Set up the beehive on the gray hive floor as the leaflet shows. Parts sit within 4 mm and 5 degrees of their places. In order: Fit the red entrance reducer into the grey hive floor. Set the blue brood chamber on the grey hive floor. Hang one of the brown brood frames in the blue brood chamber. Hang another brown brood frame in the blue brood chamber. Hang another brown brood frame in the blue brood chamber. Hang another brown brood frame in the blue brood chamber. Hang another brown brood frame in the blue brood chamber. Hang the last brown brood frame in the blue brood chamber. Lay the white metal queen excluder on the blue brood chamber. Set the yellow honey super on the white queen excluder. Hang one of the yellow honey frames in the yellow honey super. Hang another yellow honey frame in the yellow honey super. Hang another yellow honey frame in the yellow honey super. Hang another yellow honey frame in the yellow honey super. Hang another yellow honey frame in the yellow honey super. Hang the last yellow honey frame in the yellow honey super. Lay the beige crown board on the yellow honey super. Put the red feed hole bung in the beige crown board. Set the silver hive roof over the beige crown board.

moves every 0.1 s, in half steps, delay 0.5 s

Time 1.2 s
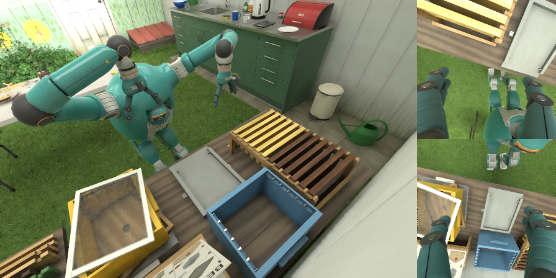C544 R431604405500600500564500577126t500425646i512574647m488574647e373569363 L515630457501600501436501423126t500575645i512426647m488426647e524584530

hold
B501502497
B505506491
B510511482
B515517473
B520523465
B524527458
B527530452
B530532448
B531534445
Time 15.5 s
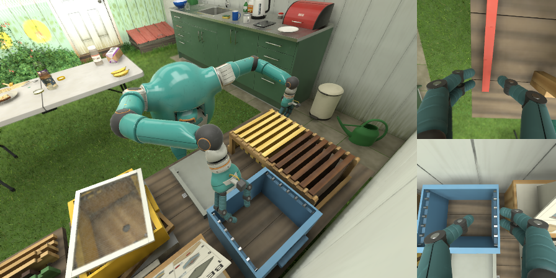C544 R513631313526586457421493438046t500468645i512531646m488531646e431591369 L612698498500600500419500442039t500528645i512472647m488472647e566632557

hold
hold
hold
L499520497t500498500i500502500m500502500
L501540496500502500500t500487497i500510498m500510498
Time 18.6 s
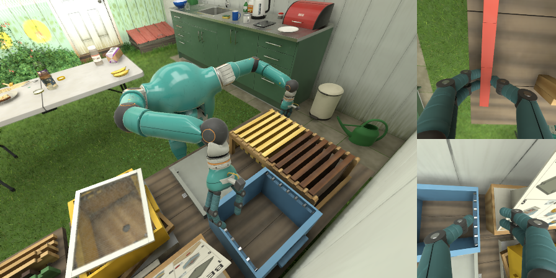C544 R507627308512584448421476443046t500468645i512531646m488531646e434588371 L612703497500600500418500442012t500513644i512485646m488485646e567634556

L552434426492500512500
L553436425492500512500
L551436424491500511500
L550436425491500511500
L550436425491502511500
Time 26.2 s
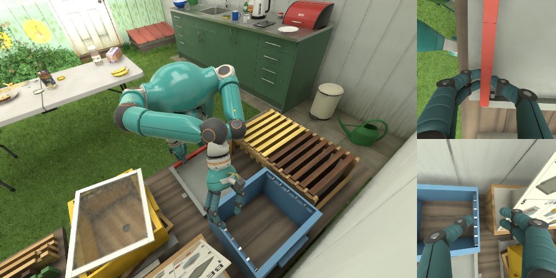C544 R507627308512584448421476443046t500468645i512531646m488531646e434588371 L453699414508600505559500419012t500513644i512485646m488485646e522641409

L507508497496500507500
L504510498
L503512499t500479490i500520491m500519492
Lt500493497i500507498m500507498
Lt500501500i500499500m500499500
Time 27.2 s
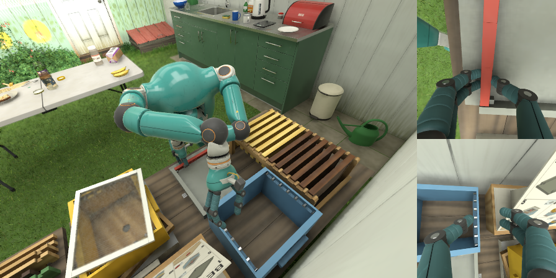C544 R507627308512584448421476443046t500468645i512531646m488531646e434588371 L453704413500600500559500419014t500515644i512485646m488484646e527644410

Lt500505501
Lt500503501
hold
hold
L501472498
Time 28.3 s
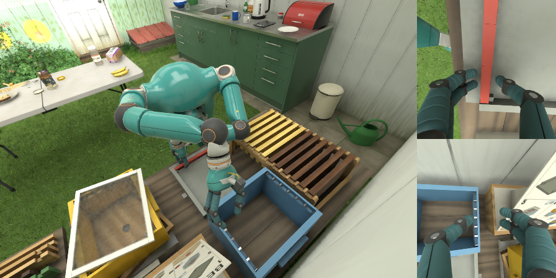C544 R507627308512584448421476443046t500468645i512531646m488531646e434588371 L454699412500600500559500419033t500526645i512475646m488476646e528641409

L588458455511536495500
L588460455509536494500e558442514
L588460455510538492500e550434514
L586458454510538492500e542442516
L586458454511536495500e540442519
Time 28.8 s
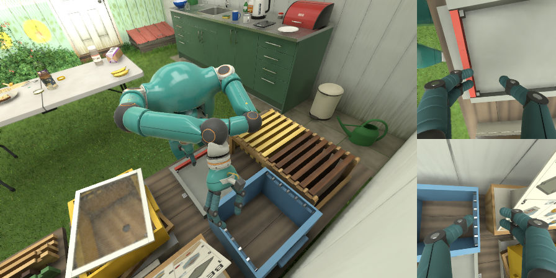C544 R507627308512584448421476443046t500468645i512531646m488531646e434588371 L472685404505600507536505407046t500532645i512469646m488469646e542631410

L588458455509536494500e533440519
L588460455510536492500e525438519
L585460456508536491500e519446518
L581462458507536493500e517442521
Re498502499 L568468466504530493500e512456515
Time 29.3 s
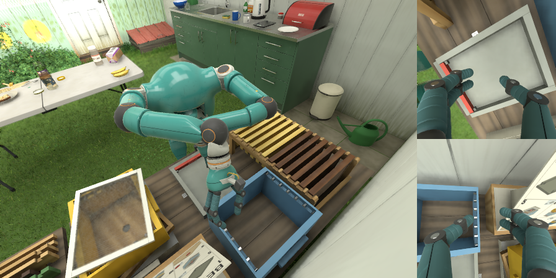C544 R507627308512584448421476443046t500468645i512531646m488531646e434588371 L496673392514598513504513401046t500532645i512469646m488469646e556615415

L556472470503524492500e508470510
R500506500499500502500e501508498 L563482467504526491500e503472509
R501494498 L572474454503532492500e504466512
L579482450502534489500
R500506500 L582490442501536488500
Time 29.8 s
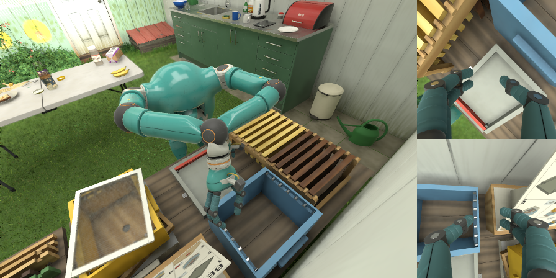C544 R508626308513584447421476443046t500468645i512531646m488531646e434587371 L518662381524596515474521406046t500532645i512469646m488469646e561600420

R500528500499500502500 L583498437502538487500
R500554500497500505500 L584500436502538487500
R502582501494500508500 L584500436501538488500
R503598502493500510500 L582500435501536488500
R502608504493500510500 L575504442501534488500
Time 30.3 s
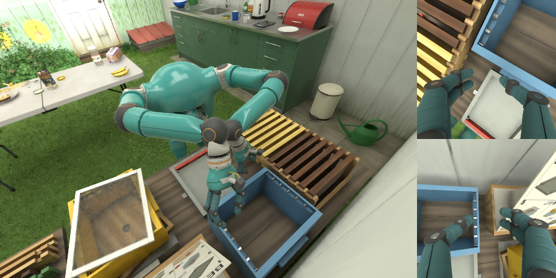C544 R507627308512584447421476444046t500468645i512531646m488531646e434588371 L538658369536593509451527417046t500532645i512469646m488469646e562596422

R503604502493500507500 L561512452499530490500
R502586501494500506500 L541526467499520494500
R499562502496500507500 L521536483499510497500
R501534503 L507526493
R500512500 L501512498
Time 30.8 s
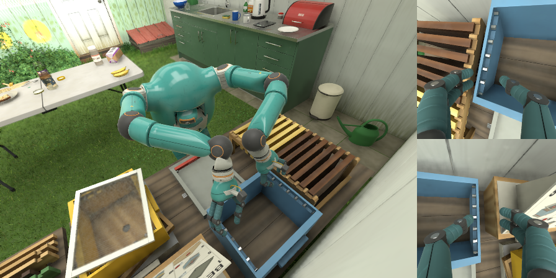C544 R508649309506582443423467445046t500468645i512531646m488531646e435597369 L561658352547588498430536438046t500532645i512469646m488469646e562598422

hold
R500500500
hold
hold
R506514494t500503500i500498500m500498500
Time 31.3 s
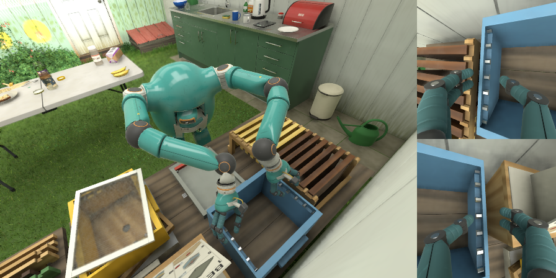C544 R508663309502580440424462447046t500468645i512531646m488531646e437604368 L567664347549587493425538445046t500532645i512469646m488469646e563602421

R511528491t500514497i500490498m500490498
R509538494t500505499i500496499m500496499
R502538497t500515495i500488497m500488497
R500538500t500494502i500503501m500503501
R500532500
R500522500i500506502
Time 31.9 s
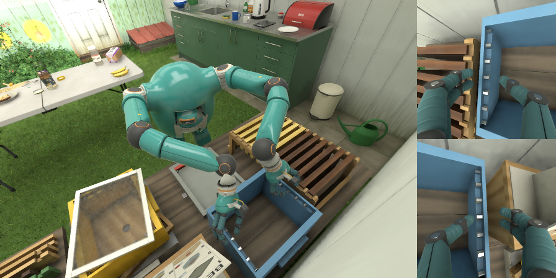C544 R509666308502580440424462446039t500472645i512529646m488529646e439606369 L567664348549587493425538445046t500532645i512469646m488469646e563602421

hold
hold
Rt500505500i500496500m500496500
Rt500512500i500488500m500489500
Rt500512500i500488500m500489500
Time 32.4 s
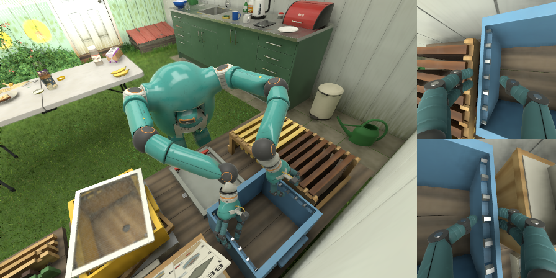C544 R509675307502580440424462447038t500472645i512527646m488527646e440611369 L567664348549587493425538445046t500532645i512469646m488469646e563602421

Rt500511500i500488500m500489500
Rt500501499i500500499m500495500
Rt500500499i500501499m500495500
Rt500509496i500491497m500496498
Rt500522491i500481494m500487495
Rt500532484i500472489m500479490
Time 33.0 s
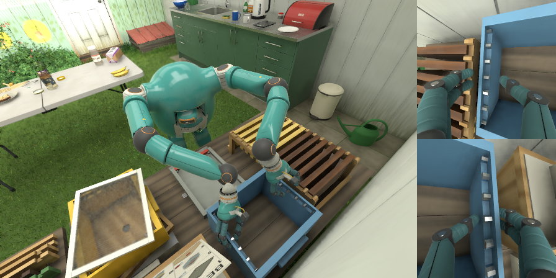C544 R509675307502580440424462447021t500481646i512520647m488519646e440611369 L567664347549587493425538445046t500532645i512469646m488469646e563602421

Rt500533481i500471487m500476488
R498498499
R490498493500500500500t500531482
R482498488
R475498481i500471487
R471498478
R476498482
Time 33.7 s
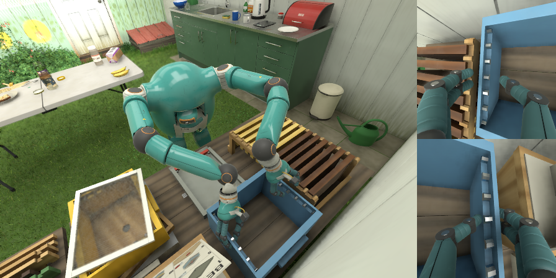C544 R510675307503580440424463447015t500485645i512519647m488515646e440611369 L567664347549587493425538445046t500532645i512469646m488469646e563602421

hold
R490498493
hold
hold
hold
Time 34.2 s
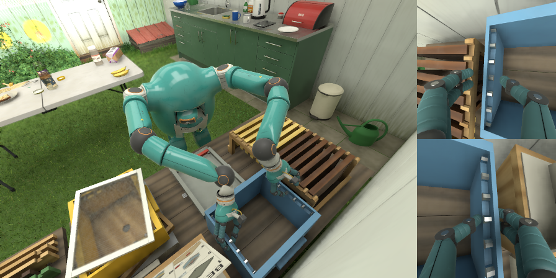C544 R507675305504581441424464446015t500484645i512518647m488514646e437611367 L567664348549587493425538445046t500532645i512469646m488469646e563602421

R498498499 L498518499t500496500i500503500m500504500
R502498501 L497536498t500496499m500503500
R503498502 L497544498t500485496i500511498m500511498
L498540499500498500500t500496499i500502500m500502500
L499538502t500487497i500510498m500510498
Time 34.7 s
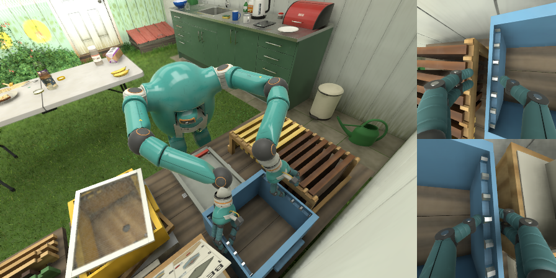C544 R505675304503581441424464446015t500484645i512518647m488514646e436611367 L567664347549587493425538445046t500532645i512469646m488469646e563602421

L500534500t500506502i500497501m500497501
L502522501
Lt500510503
Lt500504501
Lt500496500i500504500m500504500
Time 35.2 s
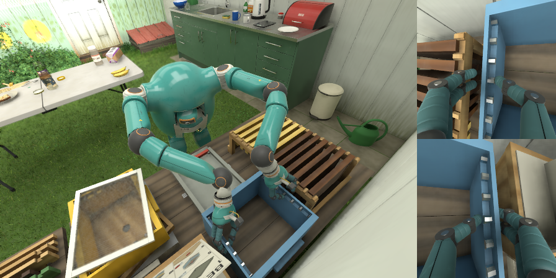C544 R505675304503580441424463447015t500484645i512518647m488515646e437611367 L566673347549587494426538445030t500522643i512476646m488476646e562607419

Lt500487499i500511500m500511500
Lt500488500i500511500m500511500
Lt500490500i500511500m500511500
Lt500494498i500502499m500502499
Lt500483491i500510495m500509495
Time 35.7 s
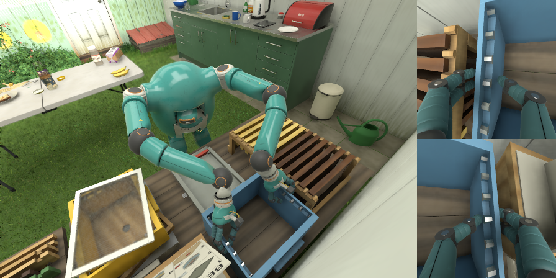C544 R505675304503580441424463447015t500484645i512518647m488515646e437611367 L566677347549587494426538444038t500528646i512473646m488473646e562609419

L502500501t500472484i500520490m500517491
Lt500472483i500522489m500518490
R501496503 L500494500t500470484i500525489m500522491
R499486502 L500486500
R499474502t500531483m500476488 L499474502
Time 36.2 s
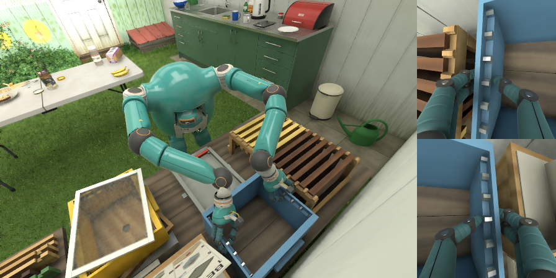C544 R505675304503580441424463447015t500484645i512518647m488515646e437611367 L566677347549587494426538444019t500519646i512482647m488484646e562609419

R500462500 L499464502m500522490
R499462502 L499462502
R499470502 L497470501
hold
L497492501
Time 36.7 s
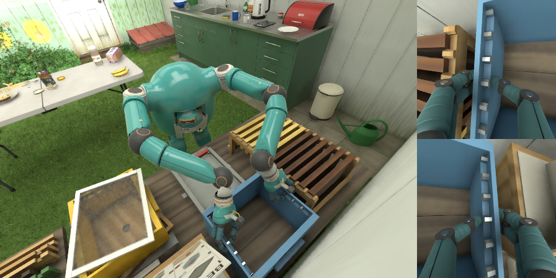C544 R506673304503581441424463446015t500484645i512518647m488514646e437610367 L567676347548587494426537444015t500516644i512483646m488485646e562608420

hold
hold
hold
R498494503 L495494504501502498500t500472485i500526487m500522489
R497494505 L495492504
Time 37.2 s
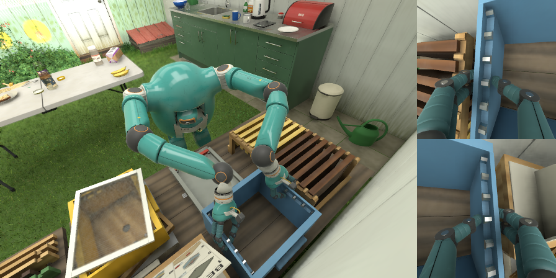C544 R506669304503581441424463446015t500484645i512518647m488514646e436608367 L567671347548587494426537444015t500516644i512483646m488485646e562606420

hold
R501492503498500503500
R501494503
Rm500475487
R494486508 L493486507
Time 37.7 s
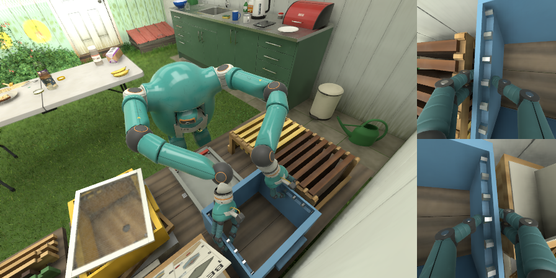C544 R505669304503581441424463446015t500484645i512518647m488514646e436608367 L566670347549587494426537445015t500516644i512483646m488485646e562605420

R486466517 L483468518501500498500e505474511
R479448524497496501500 L469450535501496498500e507458514
R472440532500490500500 L456440552501490498500
R469442532500484500500 L442442565501484498500
R471452529499478502500 L435450572501478498500
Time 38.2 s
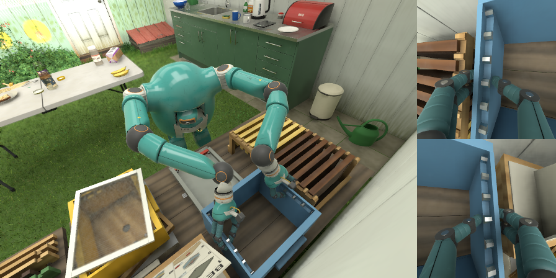C544 R505668305502580441424463447015t500484645i512518647m488514646e436607367 L566670348549587494425537445015t500516644i512483646m488486646e563605420

R476464525499474502500 L431462574501474498500
R480472523499470502500 L427474574503470499500e486472500
R484480521499468502500 L424482574503468499500e469452496
R489486519499466502500 L422488573504466498500e461450493
R491490521501466503500 L420492569503464499500e458458491
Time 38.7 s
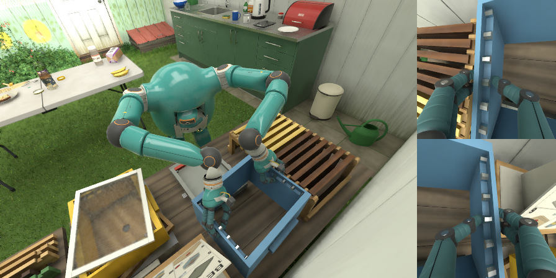C544 R498655312510580441431463438015t500484645i512518647m488515646e421597365 L554657361549587498432537436015t500516644i512483646m488486646e564595424

R494494520499466502500e460496502 L419496566503462499500e457468488
R497496522499464502500e463498502 L418496565503462499500e458476487
R501496527499464502500e466500501 L416496564503464499500e461486486
R503498531500464500500e470502502 L418498561503464499500e462492484
R504500534500464500500e473504501 L419500559503462499500e462494484
